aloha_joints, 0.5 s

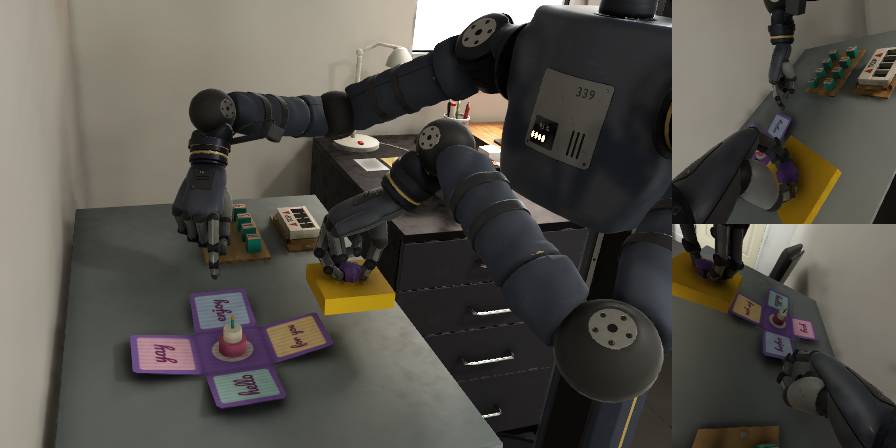R joints 42 49 -37 91 80 -76 -31, 541 -258 44, -10 -2 -99, 54 84 -7, 0, tips 33 78 94, 29 110 121, 6 40 64, -10 38 59, -22 37 55. L joints 57 17 -72 123 33 -91 56, 411 -60 89, 0 -2 -100, -84 55 -1, 19, tips 15 -28 124, 24 -62 125, 6 -61 125, -10 -41 57, -21 -40 52. Torso joints 649. Base. Camera 816 624 519, -44 -80 -41, -89 46 7
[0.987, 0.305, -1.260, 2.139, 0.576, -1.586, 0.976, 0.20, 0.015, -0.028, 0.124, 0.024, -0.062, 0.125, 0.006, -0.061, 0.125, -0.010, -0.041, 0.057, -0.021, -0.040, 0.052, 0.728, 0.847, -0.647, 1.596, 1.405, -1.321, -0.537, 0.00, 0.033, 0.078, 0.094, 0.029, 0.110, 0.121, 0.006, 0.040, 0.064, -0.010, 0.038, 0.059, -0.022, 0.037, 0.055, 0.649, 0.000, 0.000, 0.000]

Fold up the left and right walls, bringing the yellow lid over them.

[0.911, 0.557, -1.026, 1.972, 0.832, -1.145, 0.735, 0.04, 0.016, -0.041, 0.121, 0.023, -0.056, 0.124, 0.006, -0.056, 0.123, -0.011, -0.042, 0.056, -0.021, -0.041, 0.051, 0.728, 0.846, -0.647, 1.595, 1.404, -1.321, -0.537, 0.00, 0.033, 0.078, 0.094, 0.029, 0.110, 0.121, 0.006, 0.040, 0.065, -0.010, 0.038, 0.058, -0.022, 0.037, 0.054, 0.649, 0.000, 0.000, 0.000]
